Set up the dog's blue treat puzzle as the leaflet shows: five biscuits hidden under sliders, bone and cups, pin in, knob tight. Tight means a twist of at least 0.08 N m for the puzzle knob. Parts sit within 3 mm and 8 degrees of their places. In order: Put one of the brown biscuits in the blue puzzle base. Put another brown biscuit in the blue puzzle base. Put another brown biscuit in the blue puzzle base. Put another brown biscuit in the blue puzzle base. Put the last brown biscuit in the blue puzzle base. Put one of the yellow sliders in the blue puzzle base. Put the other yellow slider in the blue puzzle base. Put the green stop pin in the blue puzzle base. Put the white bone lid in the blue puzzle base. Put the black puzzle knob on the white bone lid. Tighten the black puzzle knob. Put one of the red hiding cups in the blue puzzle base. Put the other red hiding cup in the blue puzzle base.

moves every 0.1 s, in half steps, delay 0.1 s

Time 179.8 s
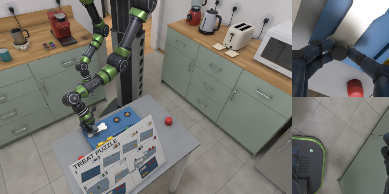C545 R381777530467592480407471520126t500425646i512574647m488574647e416676611 L428728404499600501585501447017t500518644i512483646m488484646e463663481

L501496502498636499500
L501496502498634501500i500513495
L501496502498634501500
L501496502496628501500t500488495i500510496m500509496
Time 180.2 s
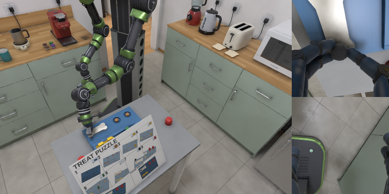C545 R381777529467592480407471520126t500425646i512574647m488574647e416676610 L427728404500600501522501403017t500518644i512484646m488484646e472672491

L501496502496596501500t500496499i500503499m500503499
Lt500501500i500499500m500499500
L502498501499484502500t500502500i500498500m500498500
L502498501501426502500t500503500i500497500m500497500
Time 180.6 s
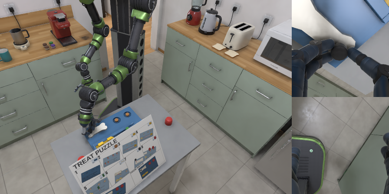C545 R381777530467592480407471521126t500425646i512574647m488574647e416676611 L427728404500600500473500404020t500519645i512482646m488482646e477675495

L502500501501386502500
L502500501500370500500
L500498500499364498500
L502496499499364498500i500499500m500499500
